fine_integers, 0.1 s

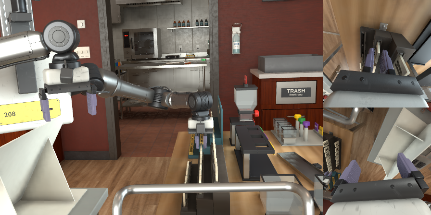R 552 45 357, 0 0 -100, 0 -100 0, 94. L 288 589 108, 0 0 -100, 57 82 0, 17. Base. Camera 1329 -110 508, -87 45 -19, 46 88 -5
55200,4542,35748,-31415,-1,1,9400,28815,58907,10755,9436,29934,-56,1734,0,0,0

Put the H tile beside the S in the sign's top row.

55198,4542,35748,-31415,-1,2,9400,28821,58882,10786,9444,29923,-49,190,-2,0,1
